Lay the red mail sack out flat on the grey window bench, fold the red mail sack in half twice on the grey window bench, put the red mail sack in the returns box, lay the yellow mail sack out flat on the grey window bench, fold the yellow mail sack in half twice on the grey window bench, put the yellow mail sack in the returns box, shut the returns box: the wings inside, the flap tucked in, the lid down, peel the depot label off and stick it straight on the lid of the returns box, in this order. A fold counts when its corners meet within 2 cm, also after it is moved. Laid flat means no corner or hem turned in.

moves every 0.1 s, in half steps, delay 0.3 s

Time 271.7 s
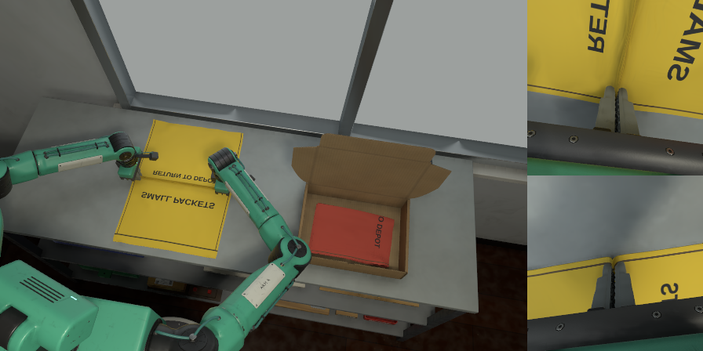C563 R471863418500600499483499401003e522804341 L390863432500600499484499401003e316774386

R504472498 L496472499
R502438498 L498438498
R501408496500500500500 L498408496e488452502
R501394494 L497394494e492444503
R499390496 L498390496
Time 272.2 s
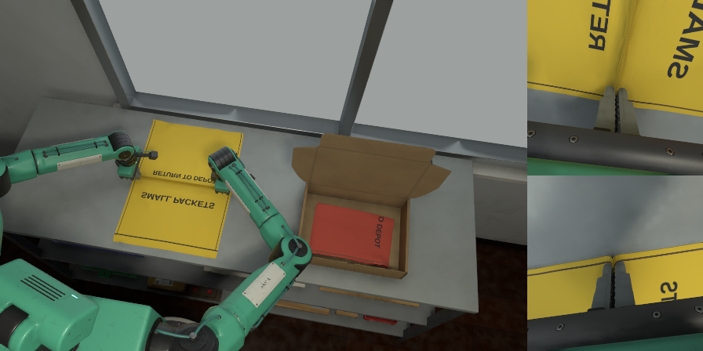C563 R471859419500600499484499401003e523802341 L390859432500600499484499401003e314771386

R500390498 L500390500
R500390500e503452522 L500388500500502502500
R500388498e503444524 L500386498e498446500
R498388498e505426524 L499390494500500500500e499446496
R490398503502494500500e503412524 L494400489500494500500e497452494
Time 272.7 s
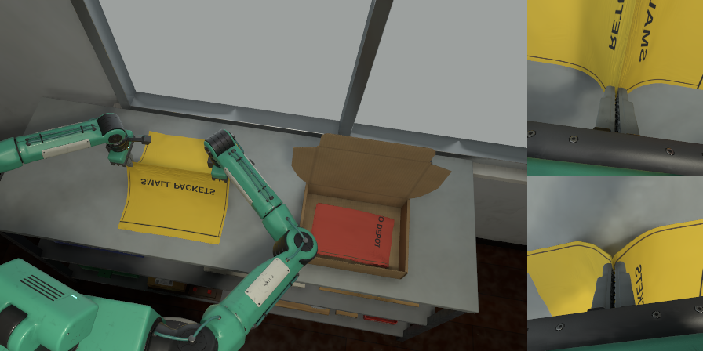C563 R471831418500600499483499401003e525790345 L390831432500600499484499401003e311756386

R484414514504486499500e497406525 L489414477500488500500
R471438528504476498500e476428531 L479438460500476500500
R461456541506466497500e457454538 L467458446498466500500
R450470551508458497500e447468539 L461470436498460500500
R446476553508456497500 L459476431500456500500
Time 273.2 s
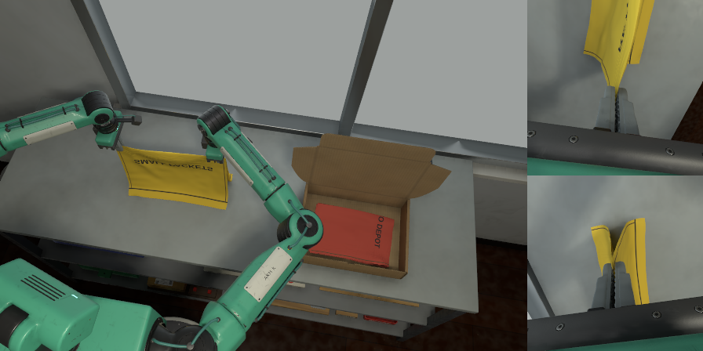C563 R468805421501600501491501400003e525769351 L389804429500600500490500401003e306743383

R442480550507456495500 L463480432500454500500
R436484549507454495500 L469484431498454500500
R429490546507456495500 L478488436498456500500
R421494545509456495500 L484492438500454500500
R417496543509454493500 L486496439500454500500e475490481
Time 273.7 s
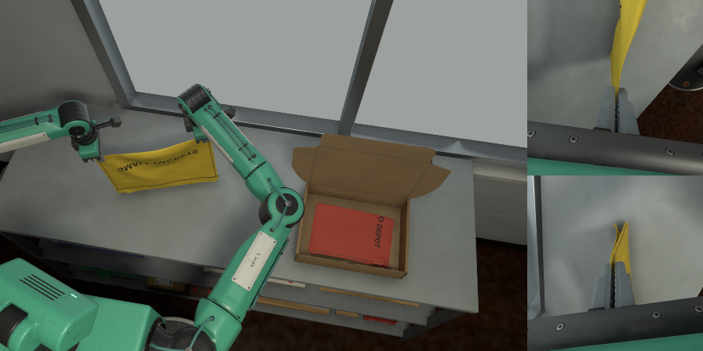C563 R454798435502600506530505405003e509762362 L378797412500600500529500404003e292740375

R415496541507454493500 L486496439498456500500e475488481
R416496537507456495500 L489496443498456500500
R414496535509456495500 L493498444500454502500
R415498529512456496500e415488515 L502498453503456506500
R412498524512456498500e422490508 L511496460503456508500
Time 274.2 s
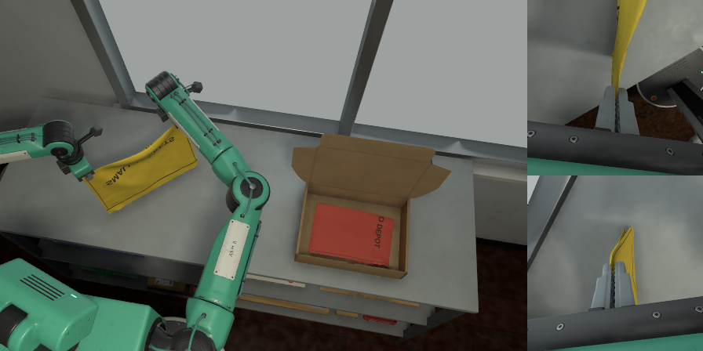C563 R432797448503599513567508426003e486758369 L373796396499600500566500425003e284737370

R414498517512456500500e426494506 L518498465503458510500
R411498516510456501500e420496502 L520498467503458510500e532480516
R413496515510458501500 L516498468503458510500
R419496513510462499500 L514496472505462509500
R439500508508470499500 L513500476503472508500
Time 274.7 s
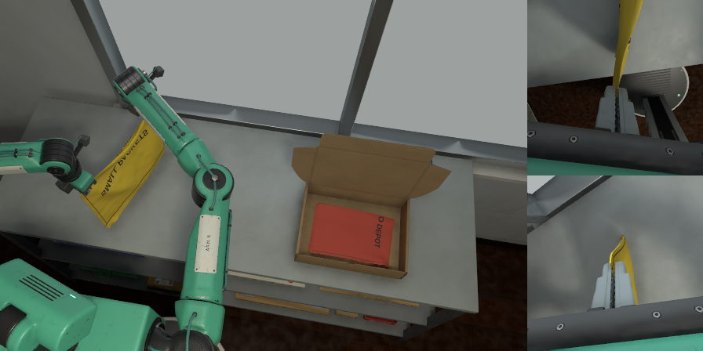C563 R407797456497597522591511461003e465755371 L375796385493600502591507458003e288733371

R462496505506480501500 L510498485501480504500
R486498500504490501500
R500498498 L503498496
hold
hold
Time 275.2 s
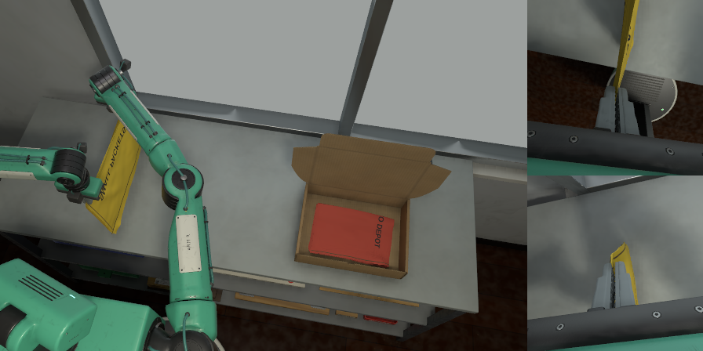C563 R390797459490596526598513488003e452755370 L377796380486599501598514485003e294729374

hold
R513506494502500502500 L513508494501500504500
R527516492503498506500 L527518492501500508500
R549532492502496514500 L549532490504500512500
R563544490500496518500 L563544488504498516500
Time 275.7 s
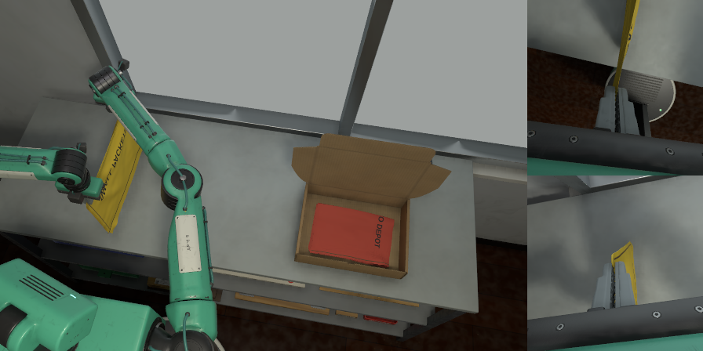C563 R390797459490596527598513489003e454756371 L378796379486599501598514485003e295729374

R573552486501496520500e604554495 L573554484502498518500e619508545
R577556484503496520500e603556489 L576560482503500520500
R577558484502496516500e592558480 L574562482504500516500
R575564484500496514500e578556478 L574566482504500512500
R573566486499498510500 L573568484501500508500
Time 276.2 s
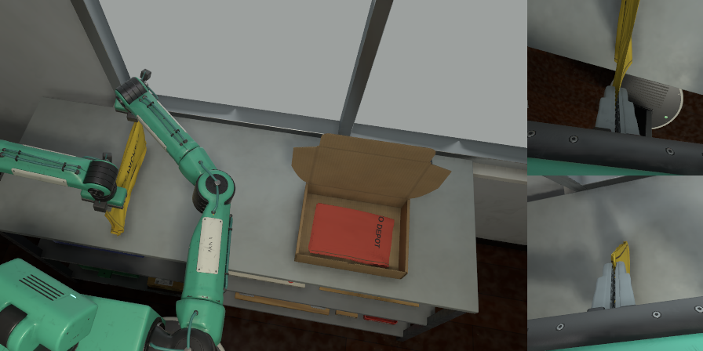C563 R405808457477593528596526492003e480768370 L392807377472596504595528486003e322731385

R575570488499500506500 L573570486501500506500
R575570488499498506500 L573570486501500504500
R575572488499498506500 L573570486501500504500
R573570488499500504500 L573570486501500504500
R573570486499500504500 L573572486501500504500
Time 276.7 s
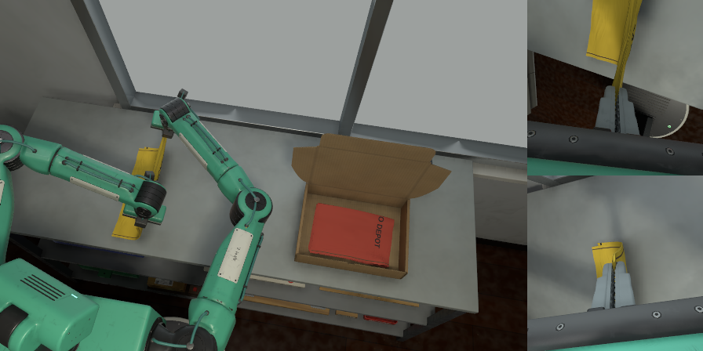C563 R424826454467591526593536494003e499782363 L412826374463593506592537486003e351742389

R573570488499500504500 L571570485501500504500e586556483
R575570488497500504500 L571570487501500504500e588552476
R571566489499500504500 L569568487
R561560490499500504500e518526480 L561560488500500502500
R546542494 L543542490502500502500
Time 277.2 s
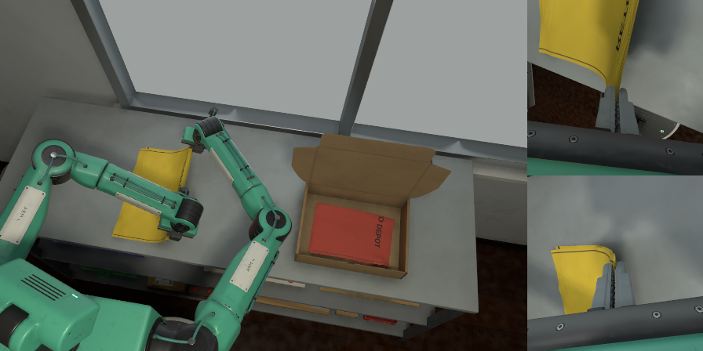C563 R444845451462590524591540494003e510792354 L432845371458591506590542487003e376757385

R528526494500500502500 L527528492
R512512496 L511514494500500500500
hold
hold
hold
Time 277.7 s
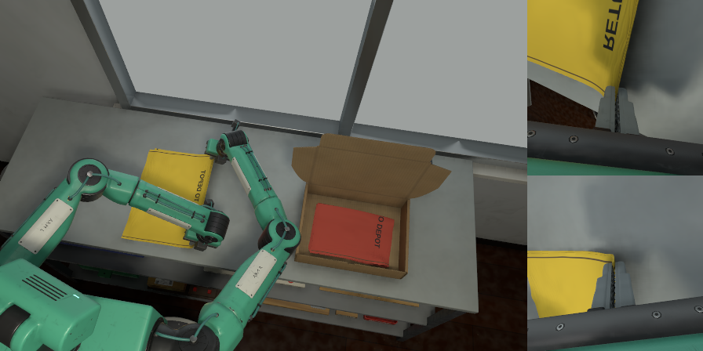C563 R457858448459589522590543494003e514797350 L445858369457590507589544487003e388766380

hold
R498496500500500500520 L498498498500500500519
hold
L496498499
hold
R498492496 L498492498
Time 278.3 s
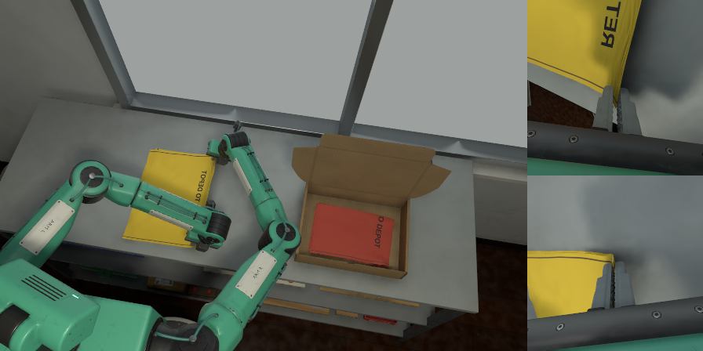C563 R458858449459589522590543494019e514797350 L445858369457590507589544487022e388766380

R501484496500500498500 L502482498500500498500
R505468495499498496504 L504470501498502496505
R507452495499496492500 L505454507497506492500
R508444497498488486507 L497444521494514489508
R502446498497476480500 L481446543492526483500
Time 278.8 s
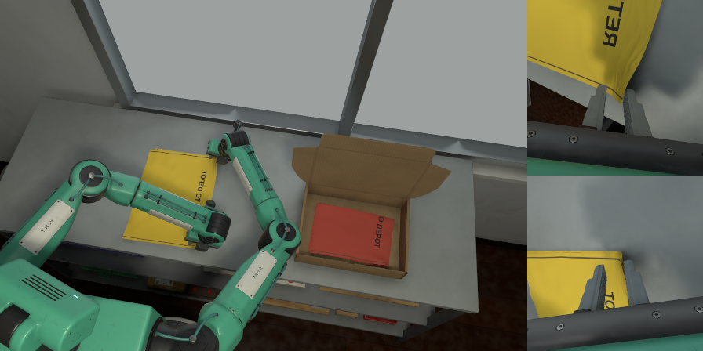C563 R458856449460589522590542494023e515796350 L446856369457590507589543487022e387765380

R496450499497466474500 L466450565489536479500
R492454497494460469500 L456452578487542476500e397466532
R492454497494456467500 L453454587486548474500e383470527
R490454497494454467500 L453456585486550474500e382484519
R492458497494454469500e446450535 L451460587487550476500e391498514
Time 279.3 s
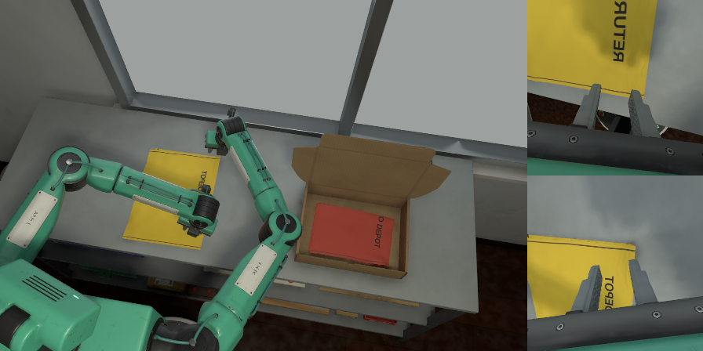C563 R460843448472595513596526513034e511784357 L442842380473596507589528463035e367755388

R494464499496454472500e451456529 L449464591489548479500e404506506
R494474499497452480500e460472519 L446476596492550485500e424510504
R492488497498450488500e469488512 L444490598495552493500e447514499
R494498499499450494500e477494509 L443496604498552496500e464516501
R494502499500450498500 L443500606500552500500e480518499
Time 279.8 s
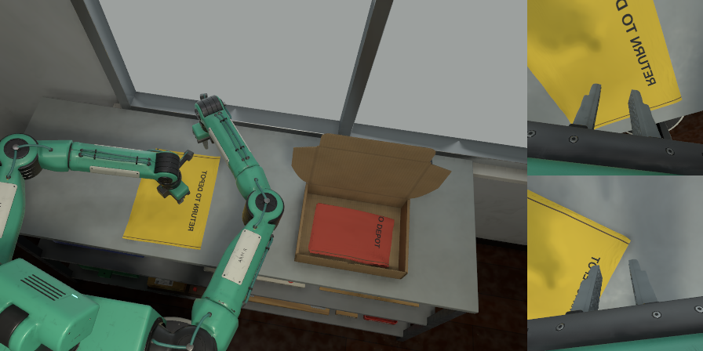C563 R458832449497600501585502553034e500773364 L429832405497600501566503425035e340753391

R494502497502450500500 L441504606502552502500e490520499
R492502497502450500500 L441504604502552500500e502520502
R492502499500450498500 L441502604502550500500e510518503
R492504499500452498500 L444502600502548500500e522522501
R494500499500460500500 L455500585502542502500e528522500
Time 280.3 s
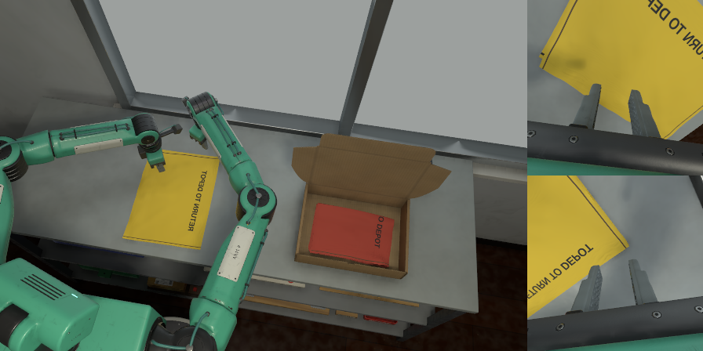C563 R456832449500600500551500586034e498772365 L413832434500600499523499403035e333757391

R498500496500472500500 L469502556502530502500e528516500
R498498496502482500500 L484500530502518502500
R499496496 L493496511
L500498500502502500500
hold
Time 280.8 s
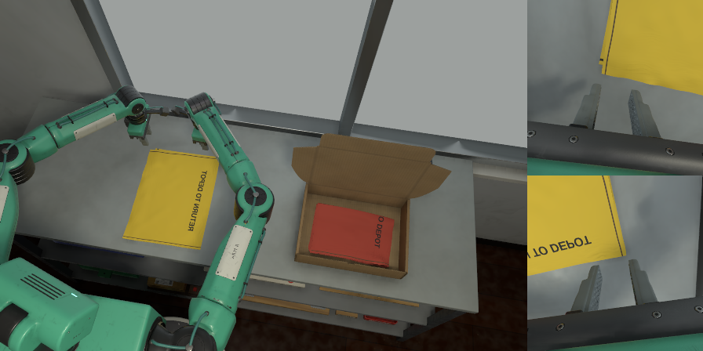C563 R454833449500600500516500599034e497772366 L401833457500600499487499401035e337760391

hold
R500512500498500500500 L508510497
R502530500496500501500 L516526498498500500500
R504554501494502501500 L526550499494500501500
R506572503494502501503 L532570500494500501500
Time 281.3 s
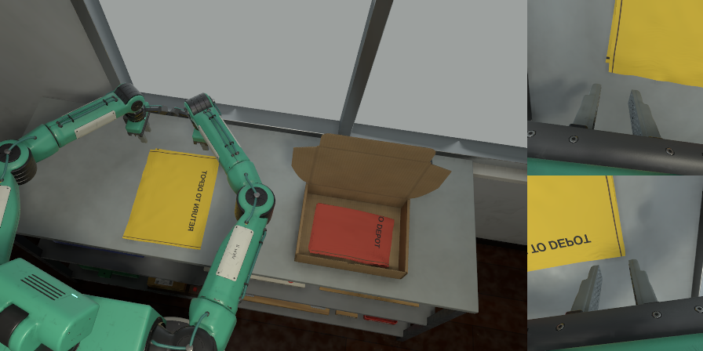C563 R454833449500600501515499599034e497773366 L401834458500600500485500401035e338761391

R504576503494502501500 L532576498496500501500
R504572501496500501500 L522570497496500501500
R501560496498500500500 L511560494
R499550494 L503550494e543532488
R499534494 L499534494
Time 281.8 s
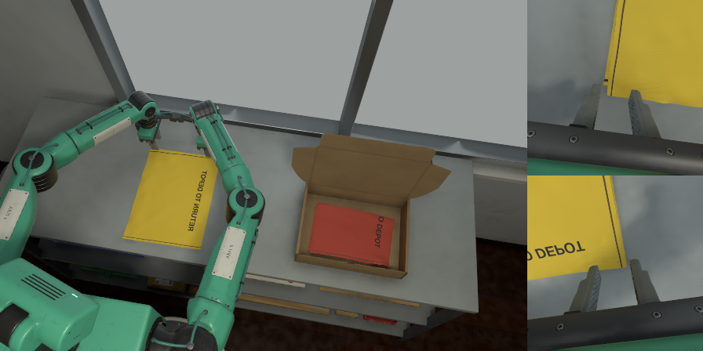C563 R455851451499600495516505599037e487781366 L408850458500600495485495401035e353774389

R499520496 L499520496
R501508496 L499510494
hold
hold
L498496496
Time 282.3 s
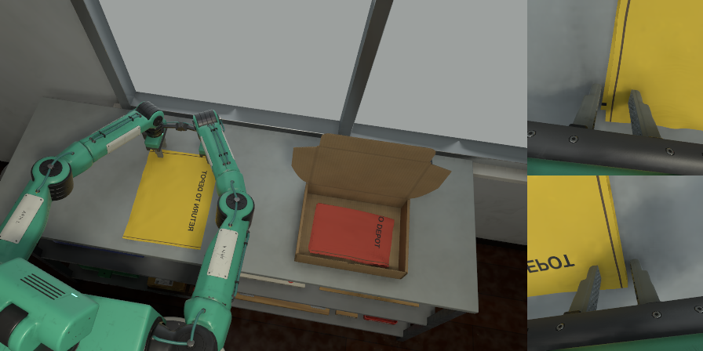C563 R455862451499600494516506599037e483786366 L409861458500600494484494401035e357779388

R499498496
hold
hold
hold
hold
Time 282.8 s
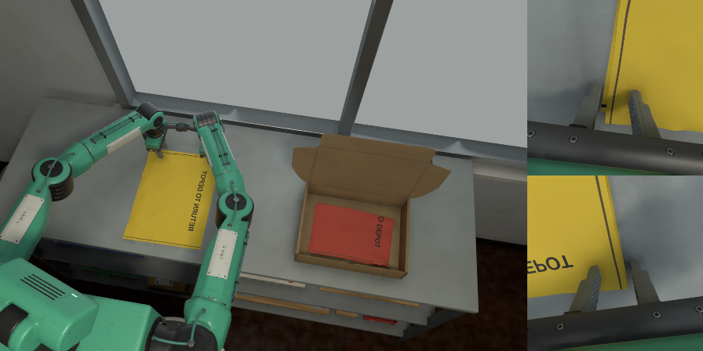C563 R455862451499600494516506599037e483786366 L409861458500600494484494401035e357778388

R499498494 L497498494
R499502494 L497502494
R499506496 L498506496
R499508496 L499508496
R501508494 L499506496
R501508494 L499508494
hold
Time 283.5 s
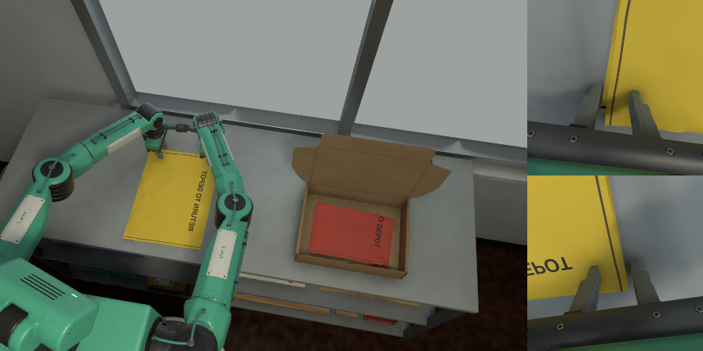C563 R455863450499600494516506599037e482786366 L409862458500600494485494401035e357779388

hold
L499510496
hold
hold
R499508496500500498488 L499510494500500500490
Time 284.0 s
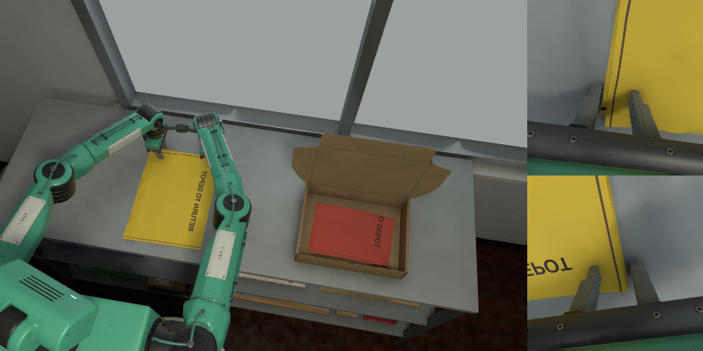C563 R455863450499600494516506599037e481786366 L409863458499600494485494401035e359780387

R499508490 L499508490
R498508484498500500478 L498508484498500500481
R500508482494500501500 L496510482496500501500
R502510482492500501493 L496510482494500501493
R499508480492500501493 L495508480492500501493
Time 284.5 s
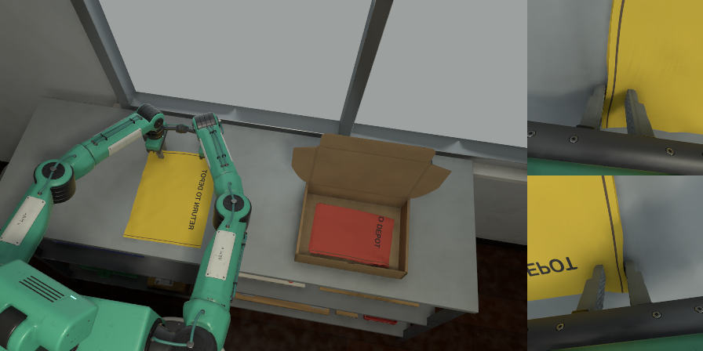C563 R455863449499600494516507599013e483787366 L409862457499600494484494401014e358780387

R504510481492500501500 L497510480490500501500
R504508487 L496510486
L499506490498500500495
R503508492
hold
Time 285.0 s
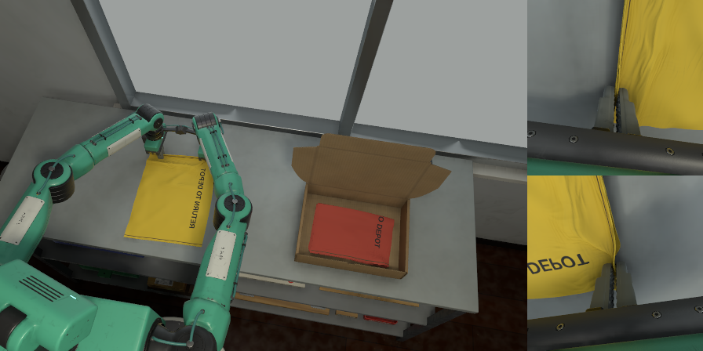C563 R454863446498599488515512598005e482787366 L408862454498599488485488402004e357780387

hold
hold
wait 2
R503498490502502498500 L497498490502500500500
R502488484508500497500 L496486484508500499500
R499468478516500498500 L497464478516500498500
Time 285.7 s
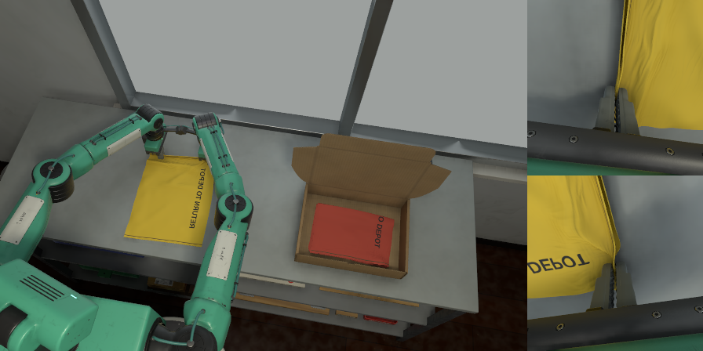C563 R454863446498599488515512598005e483787366 L408862453498599488485488402003e357780388

R496448470522500497495 L496444470522498497500
R492432457524500497500 L494434456524498497500
R491426445524500497500 L491428445522500495500e417440501
R487422433520500497500 L489422433520500495500
R486418423516500498500e565466473 L488418425516500498500
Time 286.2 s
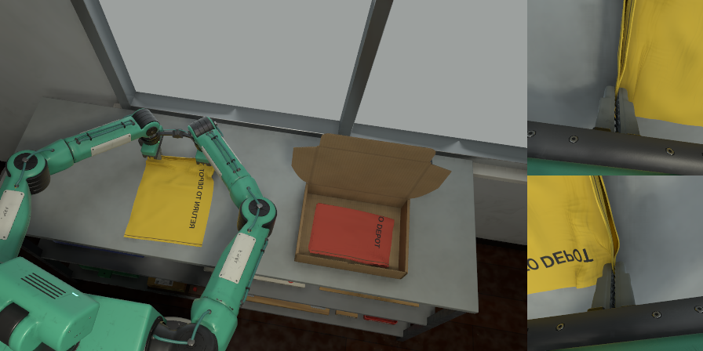C563 R454853440501600503516497599002e504785360 L408852447500600504485504401003e336770390

R485414417514500498500 L489412419512500498500
R487412415510500499500 L489410415510500499500
R487412415506500499500 L489412415508500499500e458444485
R485412417504500499500 L487412417506500499500
R485412417504500499500 L489412417
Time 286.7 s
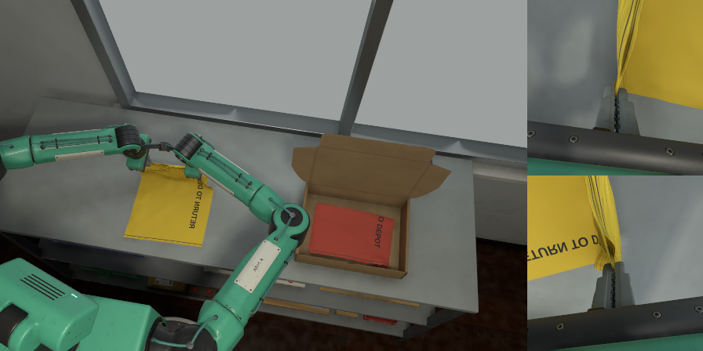C563 R450831420503598520515480597002e522776352 L405830427503598519486519403003e317753388

R485414417e519456491 L489414419500500502500
R487416417e513456494 L487416419
R487418419496500499500 L488418421498500500500
R488422423494500501500 L488420425496500501500
R487428431 L491428431
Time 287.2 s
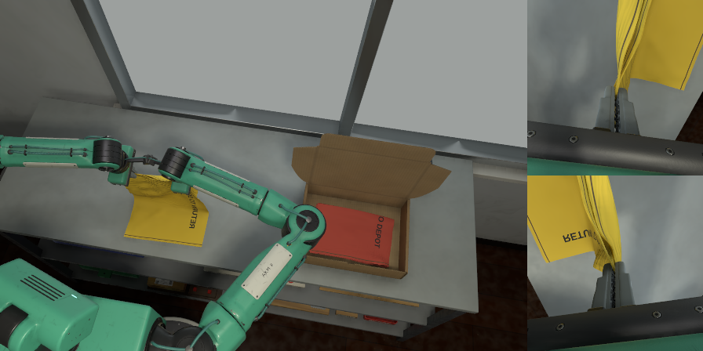C563 R447807398504597523515477596002e529766348 L401807405503597523486523404003e308738383

R491446449496500501500 L495446448496500501500e496468488
R494464467e500466500 L498464466e499484494
R496484482e500472500 L498482484e502494498
Le502498500
R500498498
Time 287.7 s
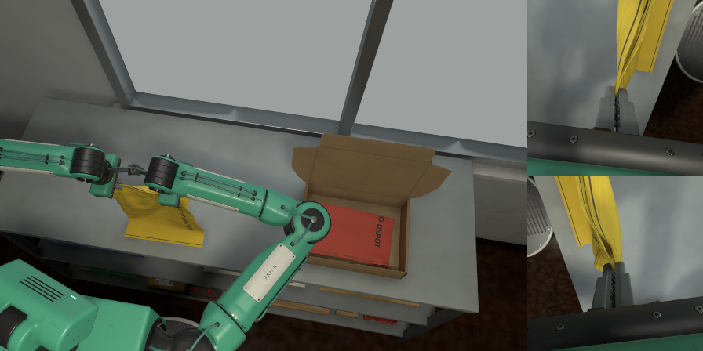C563 R444791383503598520515479597002e530757348 L399791389503598520486521403003e305730379

hold
hold
hold
hold
L502500498
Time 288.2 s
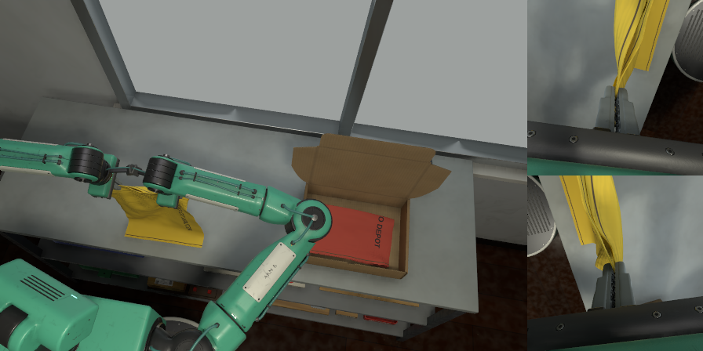C563 R444791382503598520515480597002e530755348 L399790389503598520486520403003e305729379

hold
hold
hold
hold
hold
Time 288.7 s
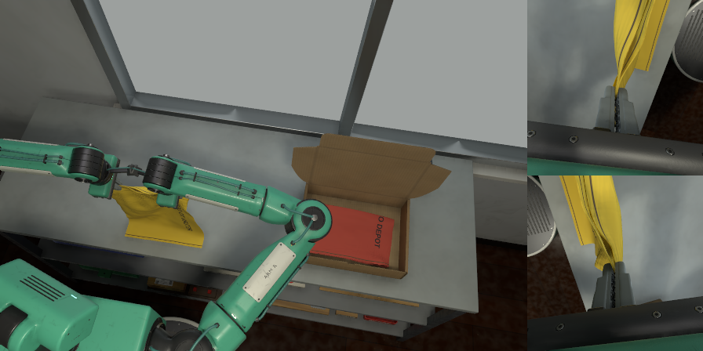C563 R444791382503598520515480597002e530755348 L399790389503598520486520403003e305729379

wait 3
R499490492 L497490492
R498482484498498500500 L496480486498502500500
R497472476e501468496 L495470478
R497466474496500501500e503456494 L495466474496500502500
R497472480e499468496 L495472478
R499486492498498500500e502488498 L499486490498500500500
R502510512 L502510512
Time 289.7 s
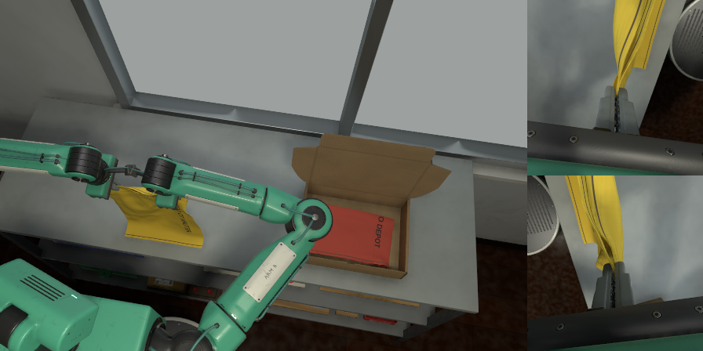C563 R444786379503598519515481597002e531749347 L398786386503598519485519403003e304726378

R504530530500500500500 L504530532
R506550546 L508550545
R509562555 L509562555e512534517
R510572559 L508572559e514538516
R510578559 L508580559e516544518
